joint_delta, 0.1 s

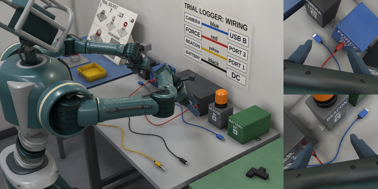R joints 82 19 -93 75 -133 84 94, 631 -137 82, 50 -32 -80, -54 -84 0, 88. L joints 79 36 -86 83 -135 81 84, 631 256 91, 50 32 -80, 55 -84 0, 84. Torso joints 405. Base. Camera -324 -1304 1006, 45 75 -49, 84 -54 -6

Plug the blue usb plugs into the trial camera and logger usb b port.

R500498499481503545564500 L498472505470494558573500 B500500500
